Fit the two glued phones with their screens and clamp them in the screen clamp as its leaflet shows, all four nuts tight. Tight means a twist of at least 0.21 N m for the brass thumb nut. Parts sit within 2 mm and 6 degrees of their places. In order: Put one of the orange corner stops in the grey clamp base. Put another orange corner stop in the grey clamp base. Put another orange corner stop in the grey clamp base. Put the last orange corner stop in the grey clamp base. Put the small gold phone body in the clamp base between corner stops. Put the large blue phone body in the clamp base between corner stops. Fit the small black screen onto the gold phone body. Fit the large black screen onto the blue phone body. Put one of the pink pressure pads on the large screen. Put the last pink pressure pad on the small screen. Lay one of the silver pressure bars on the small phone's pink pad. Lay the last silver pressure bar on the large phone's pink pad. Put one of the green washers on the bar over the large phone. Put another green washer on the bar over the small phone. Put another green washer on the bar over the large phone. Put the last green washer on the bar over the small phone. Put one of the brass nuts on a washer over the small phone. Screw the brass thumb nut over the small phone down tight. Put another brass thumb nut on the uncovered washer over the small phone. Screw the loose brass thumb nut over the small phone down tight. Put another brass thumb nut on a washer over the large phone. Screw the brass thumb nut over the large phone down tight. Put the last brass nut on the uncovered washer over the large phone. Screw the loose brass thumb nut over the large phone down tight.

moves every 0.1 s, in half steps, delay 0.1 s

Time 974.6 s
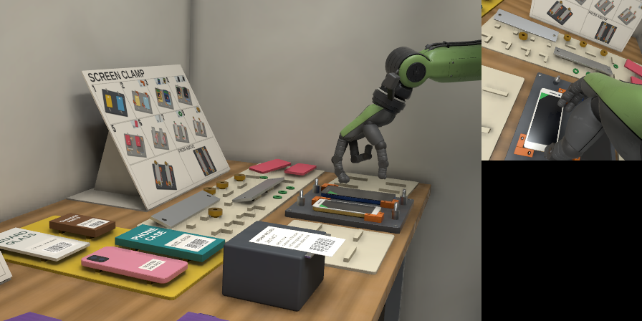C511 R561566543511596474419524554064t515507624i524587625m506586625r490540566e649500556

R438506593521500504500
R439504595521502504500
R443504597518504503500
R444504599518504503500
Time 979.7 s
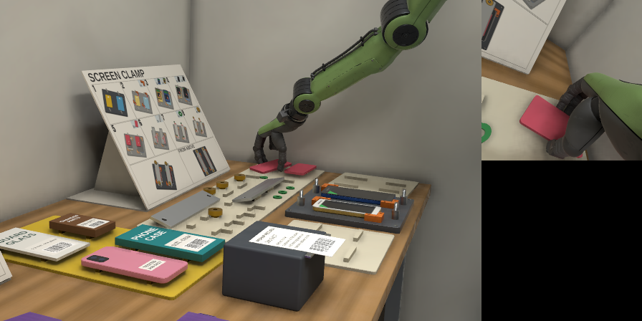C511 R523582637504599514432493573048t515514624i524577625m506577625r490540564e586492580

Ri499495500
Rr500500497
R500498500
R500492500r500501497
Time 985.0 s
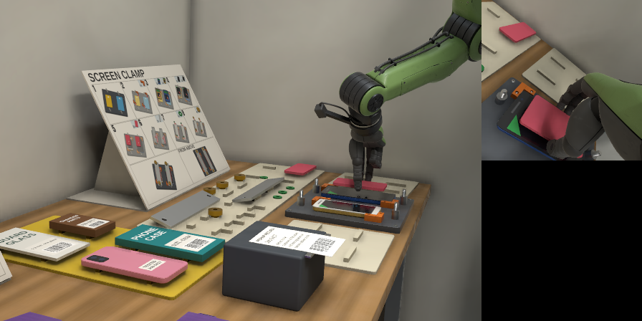C511 R568576567504600500537499593048t515514624i524577625m506577625r490543555e618497569

R500510500498500500500
R502508500
hold
R500502500
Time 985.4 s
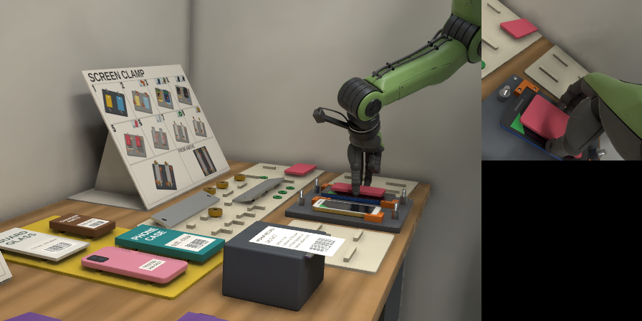C511 R568578567504600499538500593048t516514625i524577625m506577625r490543555e617497568

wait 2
R500502498t500509499
Rt500507499i500496500m500497500
Rt500502500i500499500m500499500
Rt500499500i500501500m500501500
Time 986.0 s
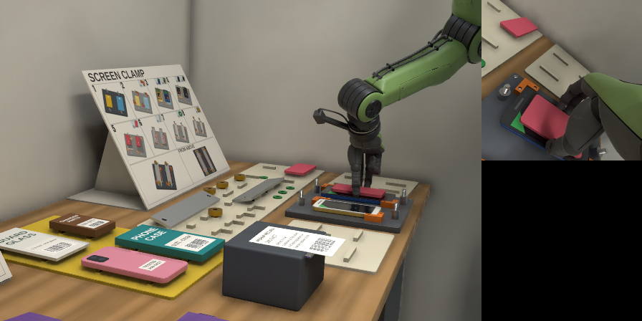C511 R568578567504600499538500593048t516514625i524577625m506577625r490543555e617498568

Rt500498500i500502500m500502500
Rt500497500i500504500m500504500
Rt500496500i500505500m500505500
Rt500497500i500506500m500505500r500498504
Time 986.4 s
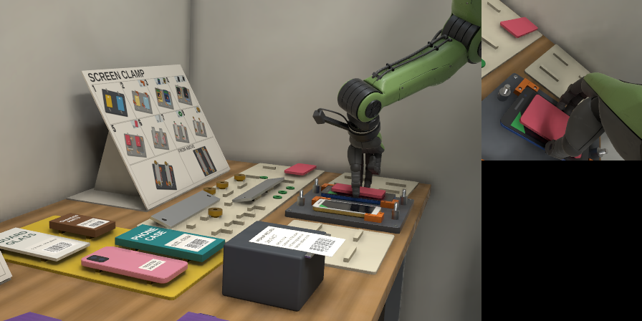C511 R568578567504600499538500593052t516511625i524578625m506579625r490543555e617498568

Rt500499500r500497506
Rr500498508
Rt499501500
Rr500500504
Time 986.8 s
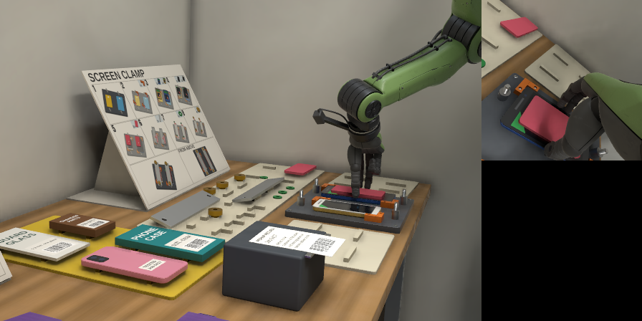C511 R568579567504600499538500593060t516509625i524584625m507584625r490540561e617498568

Ri500499501r500500503
hold
R500494500t500498500i500502500m500502500
R498470502502494500500
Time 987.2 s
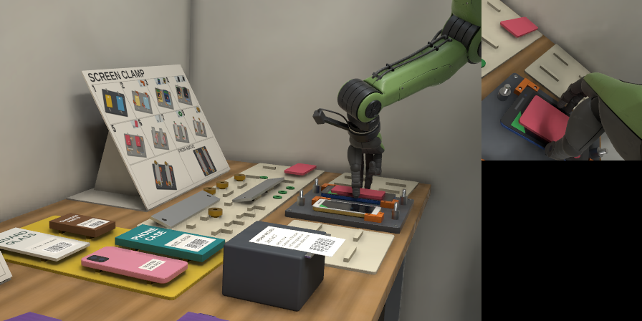C511 R568579567504600499538500593059t515510625i524584626m507584625r490540566e617498568

R496448509504486501500m500502500
R487456527503476503500
R479482543499468504500
R474498552499462504500
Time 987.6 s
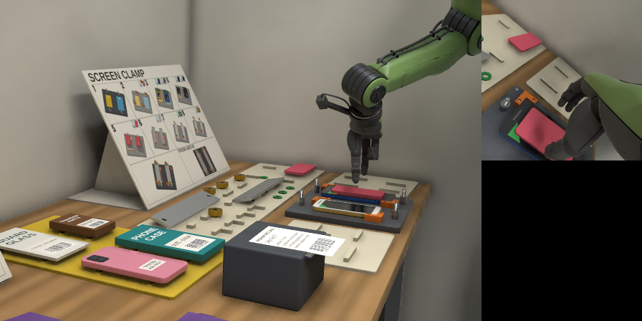C511 R566571571502600500527499596063t515508625i524586625m507586625r490540566e618494574

R473502555499460504500
R473502555499460504500
R475500554499462504500
R477500554499462504500
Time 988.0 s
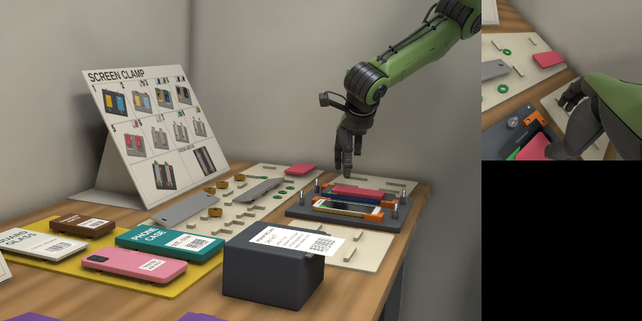C511 R560571582500600499499501600063t515508625i524586625m507586625r490540566e617485584

R475500556498460502500
R476500558498460502500
R474500561498462500500
R474500561498462500500
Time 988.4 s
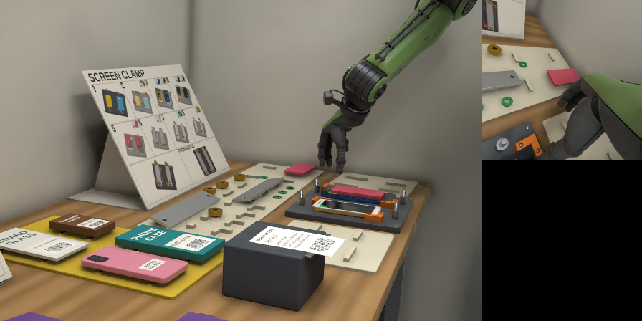C511 R555572593499600498472502596063t515508625i524586625m507586625r490540566e614475593

R474498561498462498500
R476498560498460498500
R476498560497462497500
R474500561497462497500
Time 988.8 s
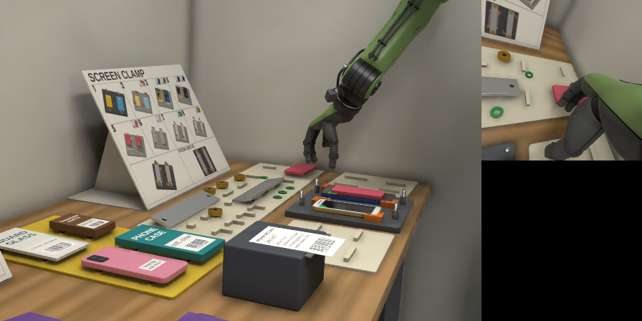C511 R550572605501600496446504584063t515508625i524586625m507586625r490540566e609466599

R474500559497462497500
R477498554498462498500
R478498552500462498500
R480498551500462500500
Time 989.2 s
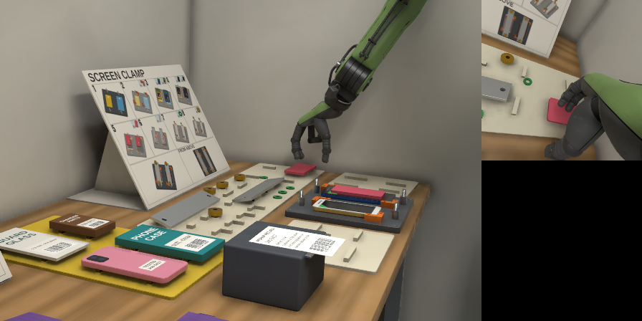C511 R546572617504600495426506567063t515508625i524586625m507586625r490540566e604461602

R480496549500462502500
R482496543501466504500
R486500538503472503500
R492510528505482505500
